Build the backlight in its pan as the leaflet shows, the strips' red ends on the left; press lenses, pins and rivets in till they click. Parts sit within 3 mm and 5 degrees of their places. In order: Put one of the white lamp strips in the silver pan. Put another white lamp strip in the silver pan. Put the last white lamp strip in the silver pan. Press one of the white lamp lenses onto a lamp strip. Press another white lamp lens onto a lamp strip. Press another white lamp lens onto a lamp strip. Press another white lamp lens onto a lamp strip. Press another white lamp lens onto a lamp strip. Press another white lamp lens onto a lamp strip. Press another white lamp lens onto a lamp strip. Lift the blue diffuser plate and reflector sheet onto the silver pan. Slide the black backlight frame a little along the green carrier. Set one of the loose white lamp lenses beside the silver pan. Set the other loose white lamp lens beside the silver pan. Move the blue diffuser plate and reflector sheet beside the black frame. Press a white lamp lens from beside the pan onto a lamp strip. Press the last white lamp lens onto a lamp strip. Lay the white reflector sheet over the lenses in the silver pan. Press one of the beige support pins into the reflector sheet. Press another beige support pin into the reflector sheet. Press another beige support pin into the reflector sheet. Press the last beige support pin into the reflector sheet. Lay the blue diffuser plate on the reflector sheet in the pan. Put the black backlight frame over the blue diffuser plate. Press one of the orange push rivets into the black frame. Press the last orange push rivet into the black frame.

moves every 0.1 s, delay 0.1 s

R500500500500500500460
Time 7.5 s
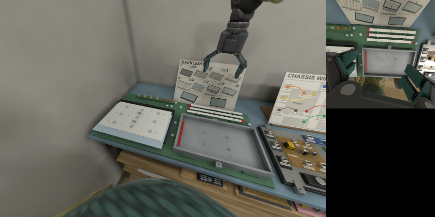C542 R557547364500600501587501451112e600466254 E530542

R501502500500498500460
R503505500500494499460
R506510500501489498460
R509515500501485497460
R510517500502483496467
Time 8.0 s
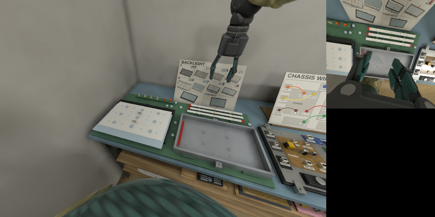C542 R559550364502600502593499462046e602467254 E530542

R510518500502482496500e515509502
R510518499501481497500
R511519500501481497500
R511518500501482496500
R510517500501482496500
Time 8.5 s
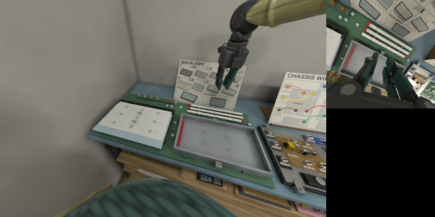C542 R565561364507600506600493496023e609472256 E530542

R510518500502481497500e517511500
R511519500502481497500e518512500
R511518500501482496500e516511500
R510517500501482496500
R510518500502482497500
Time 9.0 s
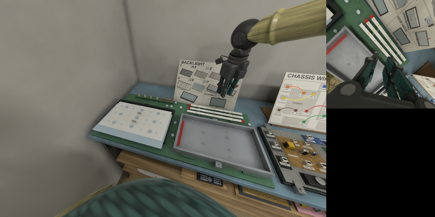C542 R571571364511599512594486531023e618478256 E530542

R511518500502481497500
R511518499501481496500
R510518500501482496500e516513499
R509518500502482497500e518515498
R510518500502482497500e516514497
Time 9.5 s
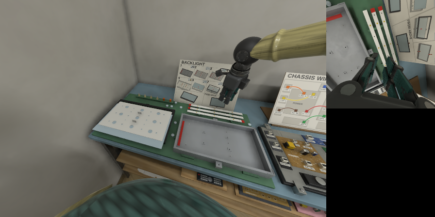C542 R577581364512597519576479561023e626484256 E530542

R510518500501481497500e515513497
R510517500501481496500e516514497
R510517500502482496500
R510518499502482497500
R510520500502482497500
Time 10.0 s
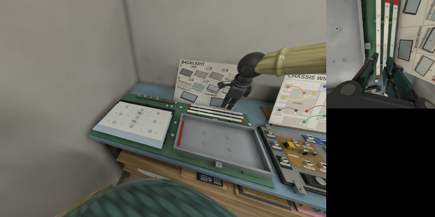C542 R582591365511596526549472583023e635492255 E530542

R510524500501482497500
R507525500501486497500e513516502
R504525500e508513506
R501517500500498500500
R499508500500499500500
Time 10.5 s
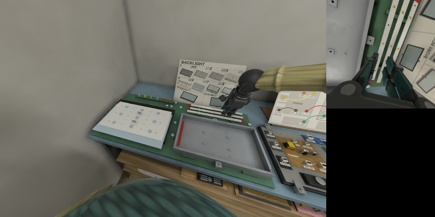C542 R586604365509595530527469591023e641500255 E530542

hold
hold
hold
R500500500
R500505501
R501512503
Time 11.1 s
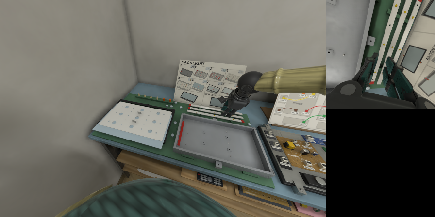C542 R586605365509595530526469591023e642501256 E530542

R501517505
R501519506
R501519506e501510512
R501518505e502511511
R501514504500500500500
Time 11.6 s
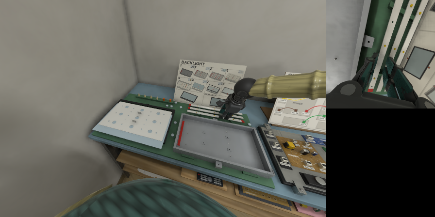C542 R587614367509595530526469591023e642504261 E530542

R501509502499500500500
R500503500497500501500
R500500499495500502500
R500499499491500502500
R499499500488500503500
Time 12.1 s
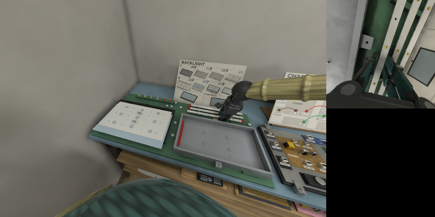C542 R588618368507596525527474593023e642507264 E530542

R499499501487500504500
R500499502487500504500
R500500501489500503500
R499500501492500502500
Re501506504
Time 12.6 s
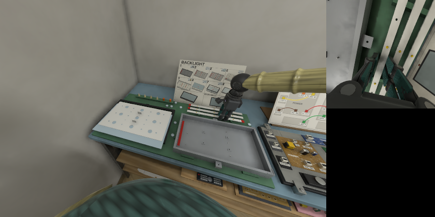C542 R587618368501600503528497596023e640512271 E530542

hold
hold
R500499500500500500486
hold
R500500500
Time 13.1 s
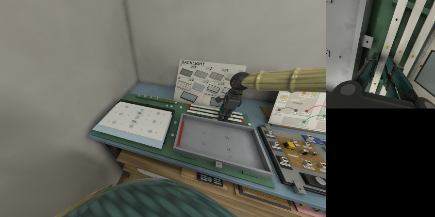C542 R588618368500600500528500596020e641513272 E530542

hold
hold
hold
R499489500
R499478498500501500500
R496472492500505500500
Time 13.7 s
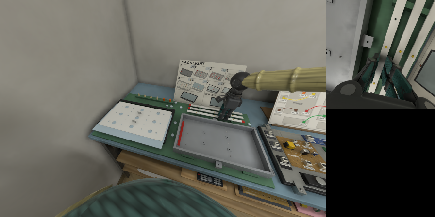C542 R587616368500600500528500596017e640512271 E530542

R493472485500510500500e498483484
R490482479500514500500e498484484
R488493476499517500500e497484486
R487498474499519500500e496484487
R487498474499519500500e495484486
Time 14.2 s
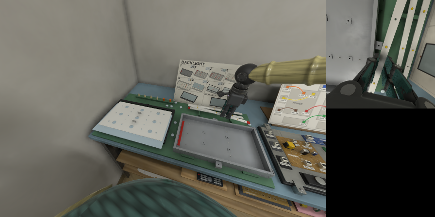C542 R583605360500600500547500588017e639503263 E530542

R488498474500519500500e495485486
R488498475500519500500
R488498477500519500500
R489498479499519500500
R490498482499518500500e492487492
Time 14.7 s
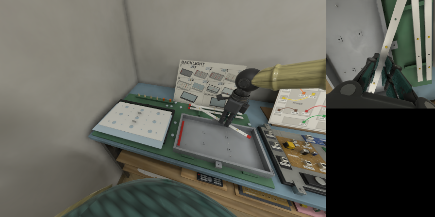C542 R577605346500600500576500565017e636494256 E530542

R491500485499518500500e492489493
R491500487500519500500e490487494
R490499487500519500500
R491499487500519500500
R492500487500519500500
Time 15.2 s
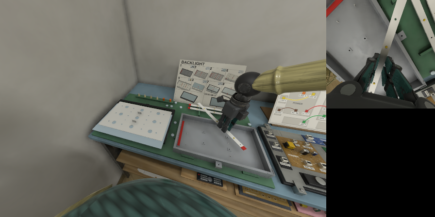C542 R571604337500600500594500534017e630486252 E530542

R491499487500519500500e488487494
R491499487500518500500
R491499487500518500500
R492499487499519500500
R491500488499519500500
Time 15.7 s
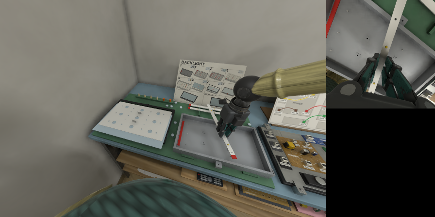C542 R567604330500600500600500499017e622478248 E530542

R491500488500519500500e484487495
R492500488500519500500
R492499488500519500500
R492499491500519500500
R493500493500518500500e480488498
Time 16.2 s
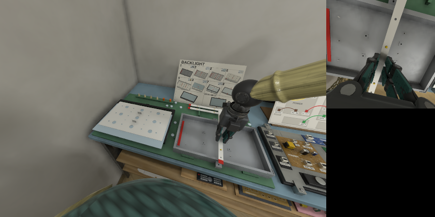C542 R562604323500600500593500462017e612469246 E530542

R494500495500518500500e482490500
R494500497500519500500e481490501
R494500497500519500500e479490501
R494500497500519500500e479491500
R494500497500519499500e479491500
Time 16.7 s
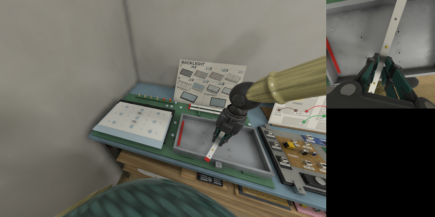C542 R558605321499600500573500432017e601463245 E530542

R494501497500518499500e478491501
R494501497500518500500e478491501
R495500497500519500500e478492500
R495500497500519500500
R494500497500519500500
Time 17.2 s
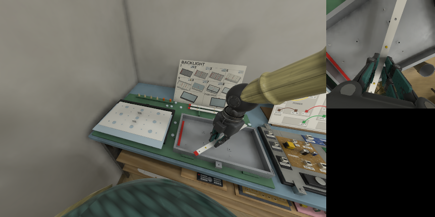C542 R555605319500600500544500410017e589458245 E530542

R494500498500519500500
R494500498500518500500
R494501498500518500500
R495500497500519500500e479495499
R495500497500519500500e480496499
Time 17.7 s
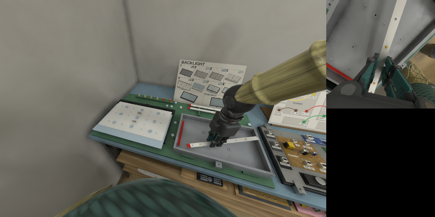C542 R552605317499600500510500400017e576454245 E530542

R494502497500519500500e479496501
R494508497500518499500e478498506
R495514498500516499500e479501512
R497520499500509500500e485504519
R499521499500503500500e493506521
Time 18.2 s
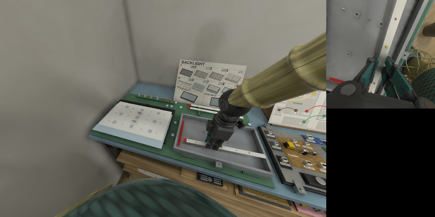C542 R549609316500600500475500403017e564453248 E530542

R500513500e498504513
R500504500e499501504
Re499500500
hold
R500500500
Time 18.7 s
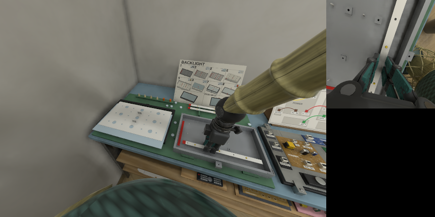C542 R549615316500600500472500404017e562455254 E530542

R500502499
R500504499
R500506500
R500505500
R500504500
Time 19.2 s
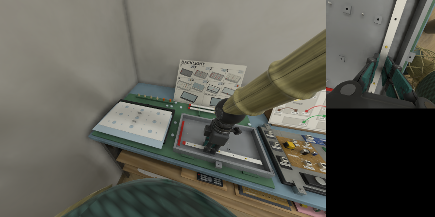C542 R549616316500600500473500404017e561455255 E530542

R500504499
R500504499500500500500
R500503500500500500500
hold
hold
R500500500
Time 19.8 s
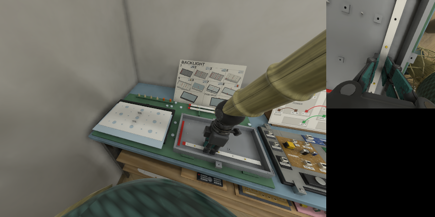C542 R549617316499600500472500404017e562456257 E530542

R500497499
R499494499
R499492500
hold
hold
